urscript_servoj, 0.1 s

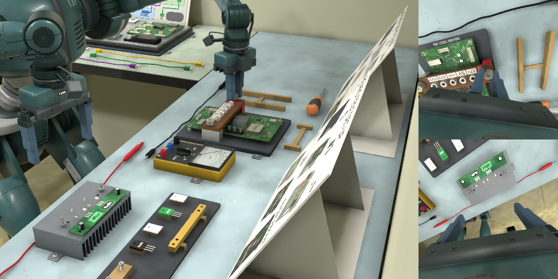R joints 107 54 -93 102 -78 98 -132, 451 -261 959, 0 0 -100, 0 -100 0, 110. L joints 110 63 -114 106 98 -82 30, 437 313 867, 0 -1 -100, 19 98 -1, 19. Torso joints 291. Base. Camera 1192 -788 1413, -54 71 -46, 80 61 0
servoj([1.8619, 0.9492, -1.6280, 1.7806, -1.3668, 1.7103, -2.3011]) # right
rq_move(0) # right
servoj([1.9278, 1.0924, -1.9902, 1.8578, 1.7056, -1.4296, 0.5314]) # left
rq_move(212) # left
set_torso([0.291])
set_base([0.000, 0.000, 0.0000])

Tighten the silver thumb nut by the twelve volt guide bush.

servoj([1.8617, 0.9504, -1.6279, 1.7817, -1.3670, 1.7100, -2.3008]) # right
servoj([1.9072, 1.0965, -1.9639, 1.8613, 1.6968, -1.4430, 0.0161]) # left
rq_move(255) # left
set_base([0.000, 0.000, 0.0001])
